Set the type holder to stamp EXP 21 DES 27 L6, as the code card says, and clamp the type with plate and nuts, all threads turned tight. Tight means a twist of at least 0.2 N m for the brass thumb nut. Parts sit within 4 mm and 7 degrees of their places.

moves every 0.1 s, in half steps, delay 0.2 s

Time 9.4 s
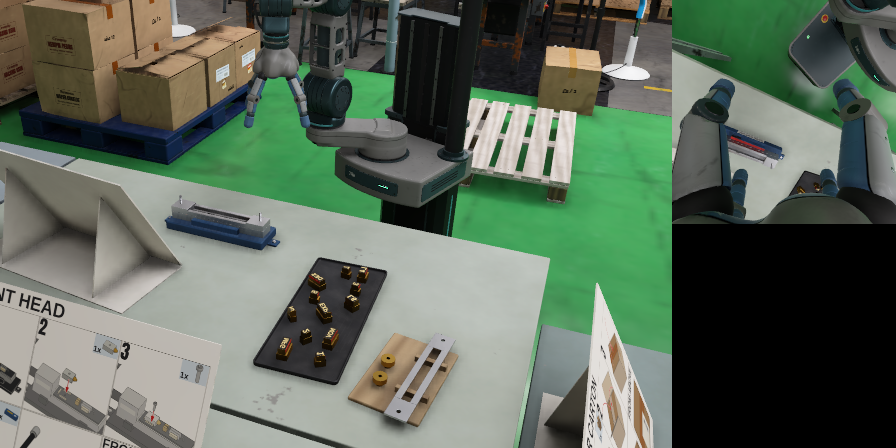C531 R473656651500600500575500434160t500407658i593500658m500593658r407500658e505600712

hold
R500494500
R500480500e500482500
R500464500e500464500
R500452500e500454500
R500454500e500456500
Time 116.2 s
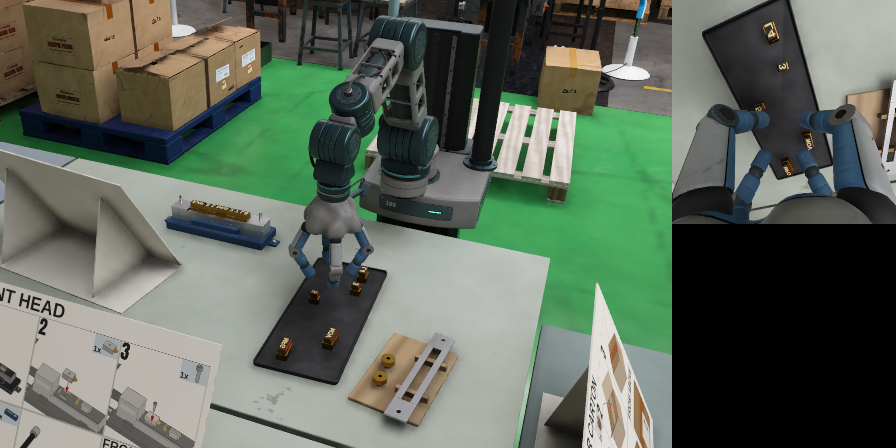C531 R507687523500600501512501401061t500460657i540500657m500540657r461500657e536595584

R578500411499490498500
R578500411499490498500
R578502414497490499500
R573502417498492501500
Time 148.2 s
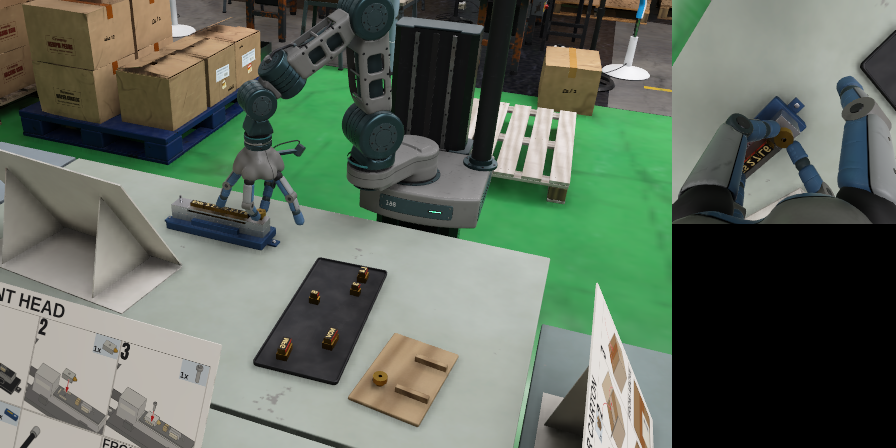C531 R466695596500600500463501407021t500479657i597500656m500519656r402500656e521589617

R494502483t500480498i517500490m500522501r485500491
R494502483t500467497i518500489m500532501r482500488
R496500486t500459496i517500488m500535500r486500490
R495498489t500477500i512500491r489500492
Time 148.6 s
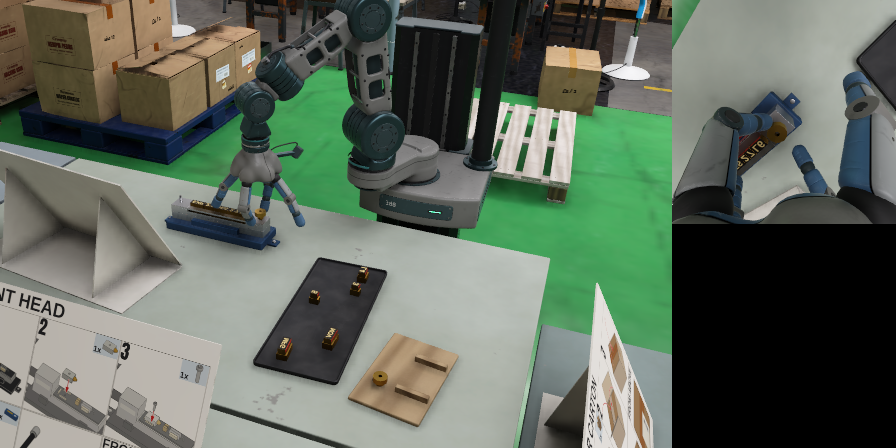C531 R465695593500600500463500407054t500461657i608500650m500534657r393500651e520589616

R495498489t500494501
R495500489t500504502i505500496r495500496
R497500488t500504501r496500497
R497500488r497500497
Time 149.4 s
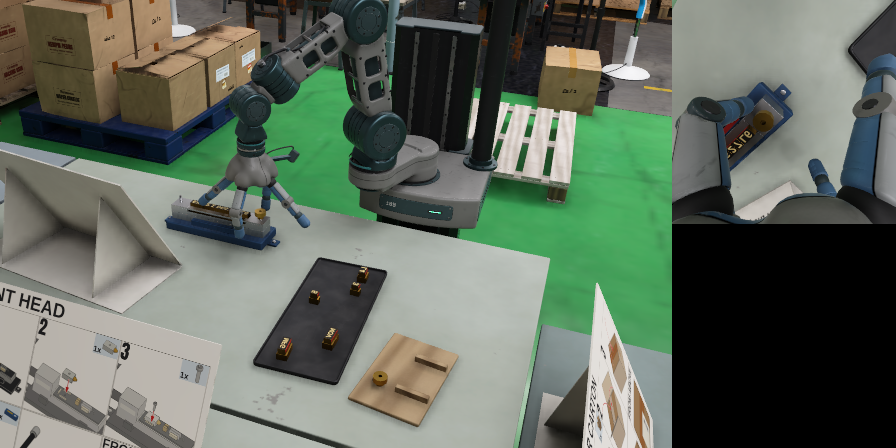C531 R463695587500600500463500407110t500435657i624500638m500564657r376500638e518590613

R518500469
R509500463
R491500461t500505500
R470500472
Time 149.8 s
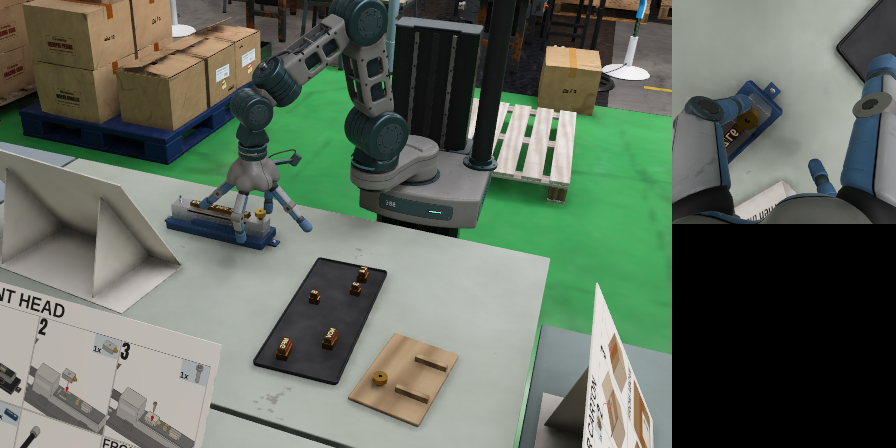C531 R465695582500600500463501407114t500432657i624500638m500564657r376500638e518590611

R455498486t500508501
R450498511t500507501
R453500535
R486502545
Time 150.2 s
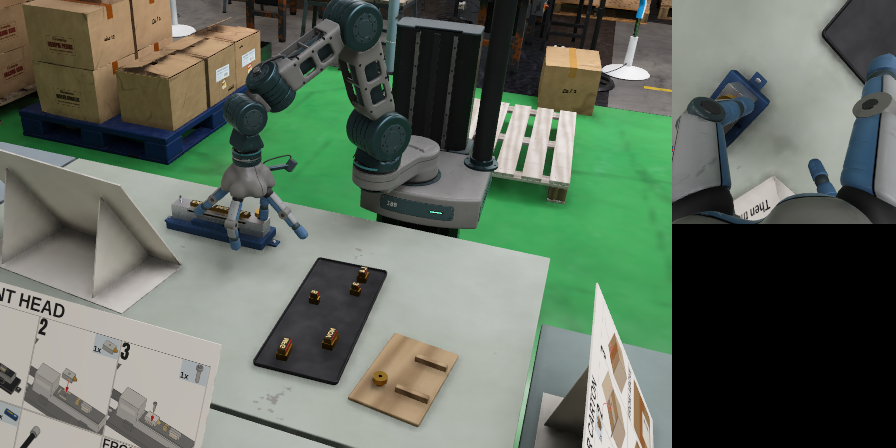C531 R461695576500600500462501408107t500438657i624500638m500564657r376500638e514591607

R512500540t500496500
R530500528t500493500
R543500515t500490500
R549502492t500490499
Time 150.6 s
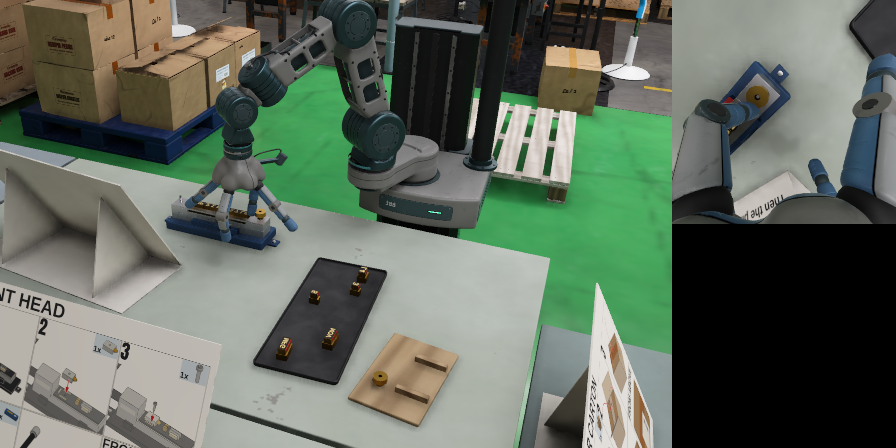C531 R457695584499600500464500407101t500444658i624500638m500564657r376500638e512591611

R537500469
R512500459
R490500463t500503500
R471500474t500506501
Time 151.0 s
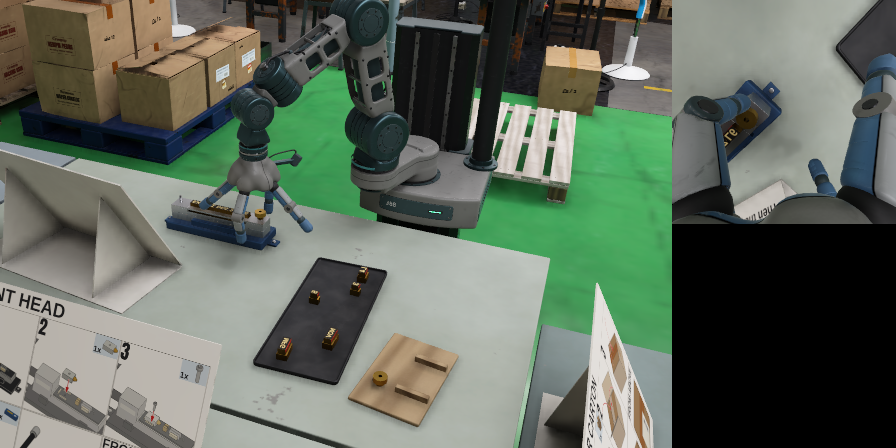C531 R465695582500600500464500407116t500430657i624500638m500564657r376500638e518590611

R456500488t500508501
R450498511t500508501
R451500534t500506501
R483502547
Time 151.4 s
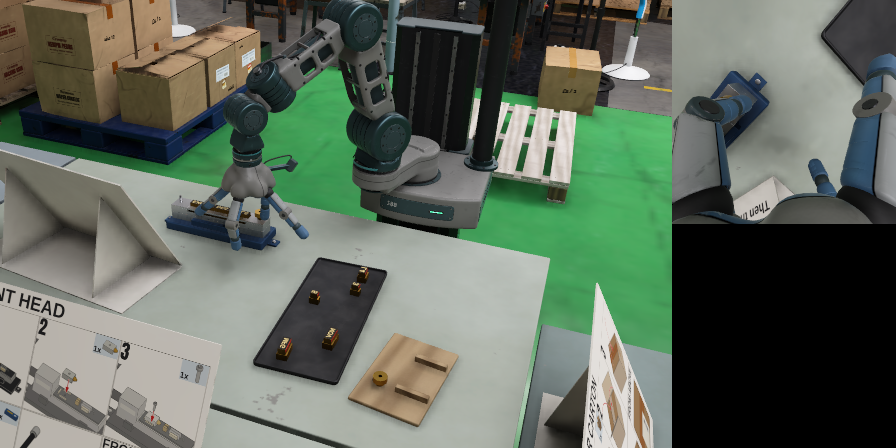C531 R461695576501600501462501408109t500436657i624500638m500564657r376500638e514591607

R511500543t500496500
R530500531t500493500
R543502515t500490500
R548502490t500491499
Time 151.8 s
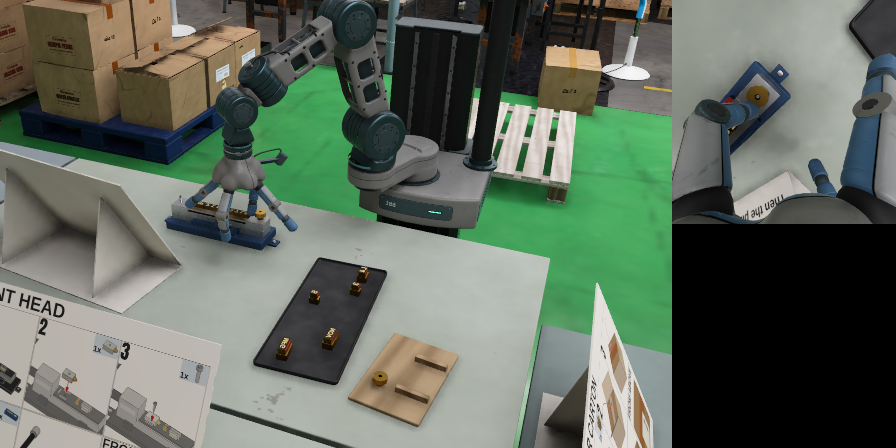C531 R457695584499600500464500407102t500443658i624500638m500564657r376500638e512591611

R537500469
R511500462t500501500
R489500462t500503500
R471500474t500505500
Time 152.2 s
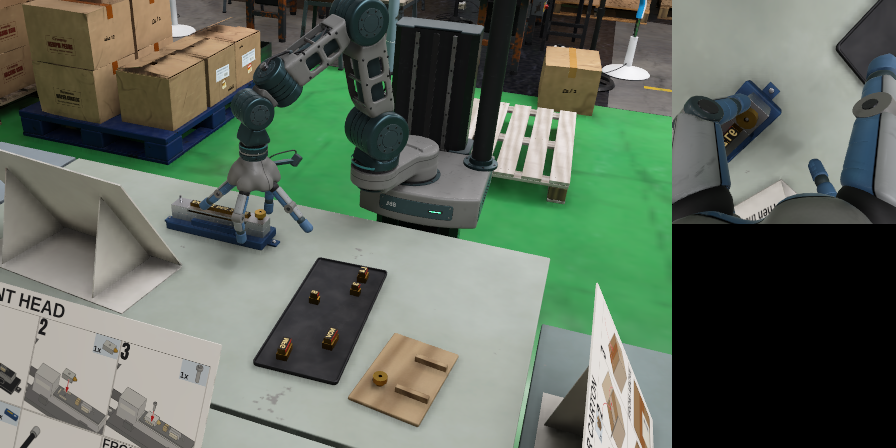C531 R465695582500600500464500407115t500430657i624500638m500564657r376500638e518590611

R456500488t500508500
R451498513t500507501
R455498536t500504501
R484500546t500499501
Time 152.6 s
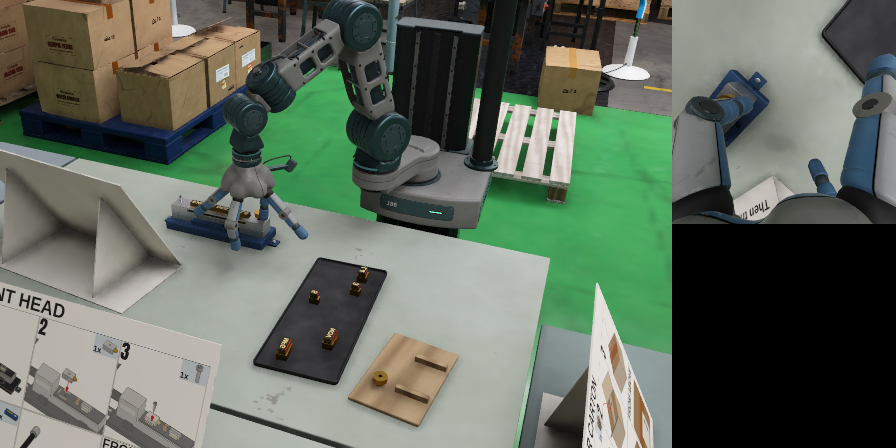C531 R461695576500600501462501407108t500437657i624500638m500564657r376500638e514591607

R508500542t500495500
R530502531t500492500
R543502518t500490500
R537502505t500492500
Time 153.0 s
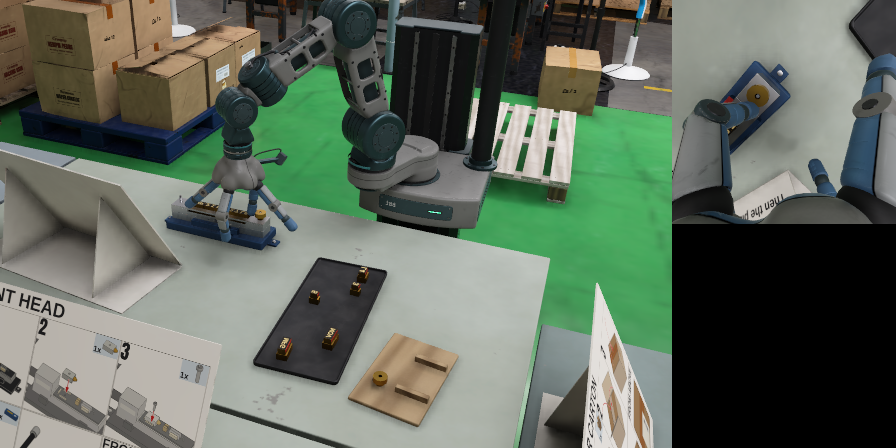C531 R457695584500600500464500407103t500443658i624500638m500564657r376500638e512591611

R515500497t500497500
hold
Rt500500499
Rt500503500
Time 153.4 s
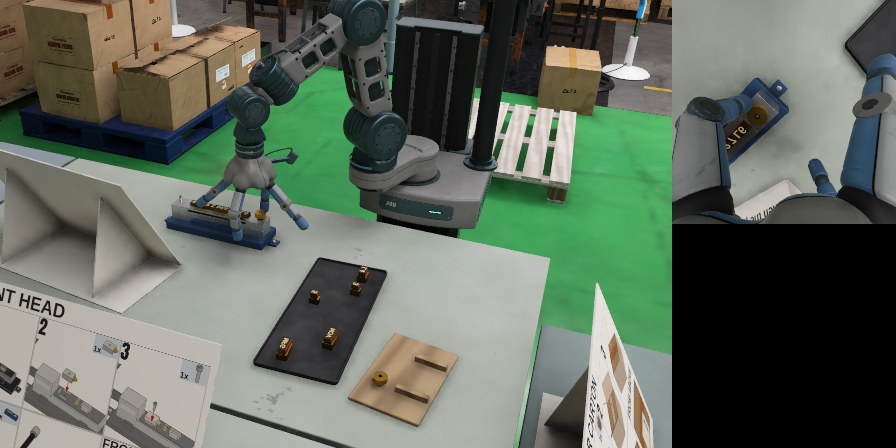C531 R462695585500600500464500407113t500432658i624500638m500564657r376500638e517590612

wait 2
Rt500503500
R500500500
hold
Rt500503500
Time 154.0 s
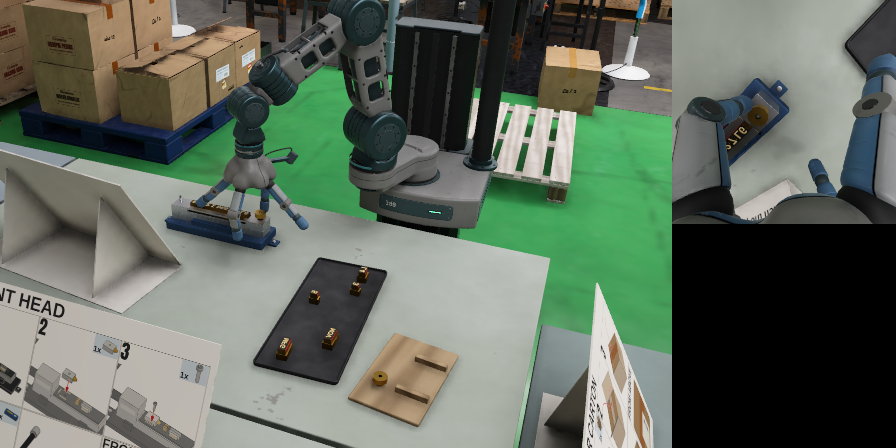C531 R463695586500600500464500407111t500434657i624500638m500564657r376500638e516590612

R501500497
R512500485
R519500471
R510500460t500504500
R490500459
R469500470t500506500
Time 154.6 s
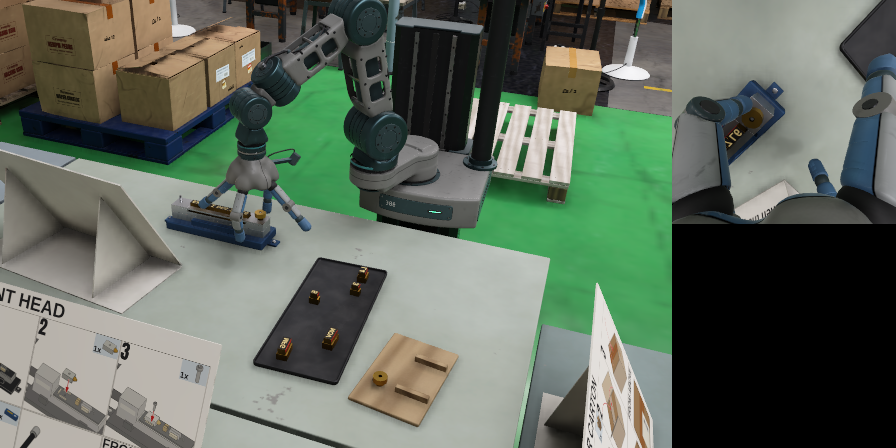C531 R465695583500600500463500407113t500433657i624500638m500564657r376500638e518590611

R455500486t500508500
R452498510
R455500534
R488500541t500497500
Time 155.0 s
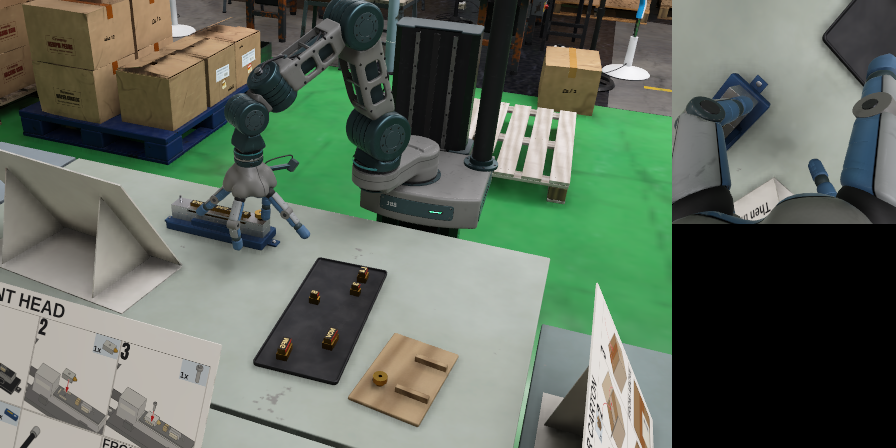C531 R462695576501600501462501408108t500437657i624500638m500564657r376500638e514591607

R512500537t500494501
R531500525t500493501e530492509
R540500514t500491500
R535500503t500494500
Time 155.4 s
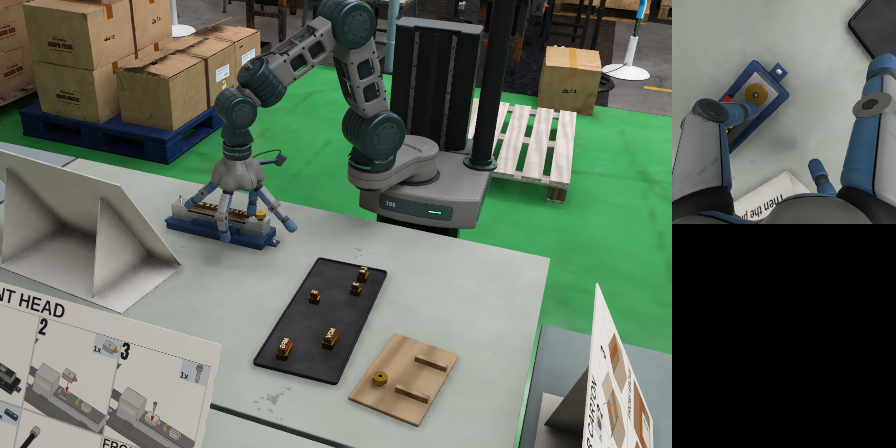C531 R457695584500600500464500407103t500443657i624500638m500564657r376500638e512591611

R515500497t500498500
Rt500501500
Rt500502500
hold
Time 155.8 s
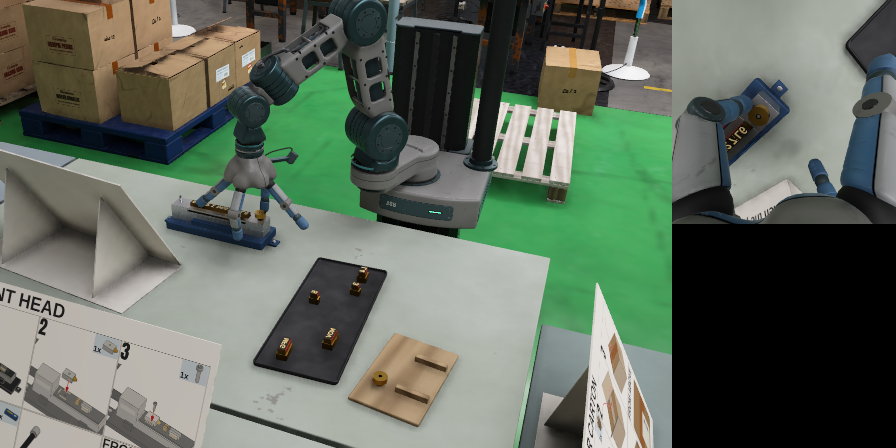C531 R463695586500600500464500407112t500433658i624500638m500564657r376500638e517590612

Rt500502500
Rt500502500
Rt500503500
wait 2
R505474490t500501500m500487500
R514450474500498500500t500499500
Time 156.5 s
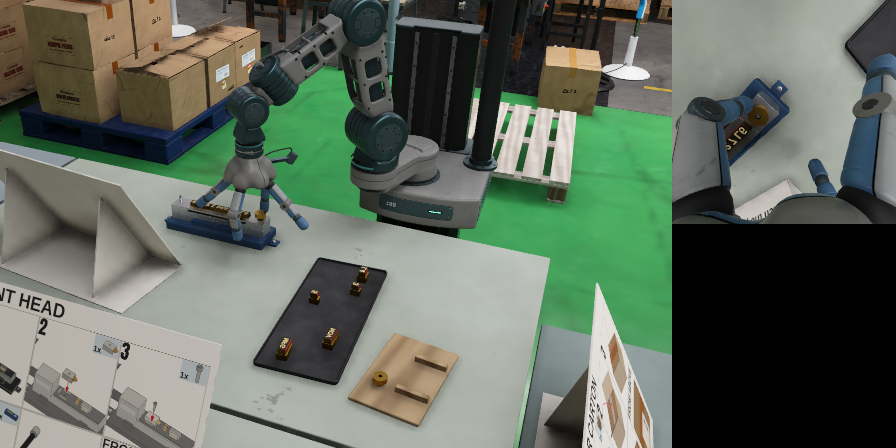C531 R463695586500600500464500407111t500434658i624500638m500564657r376500638e517590612

R537454443500496500500t500499500m500488500
R554474415500492500500t500499500m500488500
R562488398500490500500m500488500
R566496393500488500500m500488500
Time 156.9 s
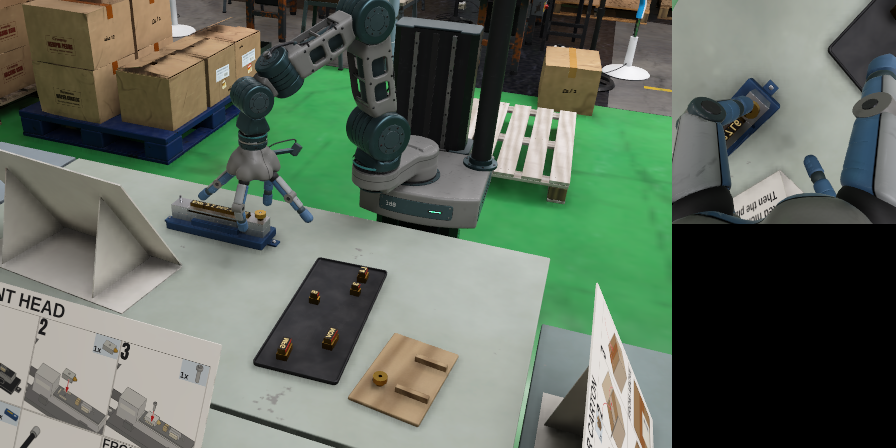C531 R466687579500600500465500406100t500434658i624500638m500553657r376500638e522589611

R566500393499488498500m500488500
R565502394499488498500m500488500
R565500394500486500500t500504500m500496499
R566500393500486500500t500516499i497500503m500484494r502500502
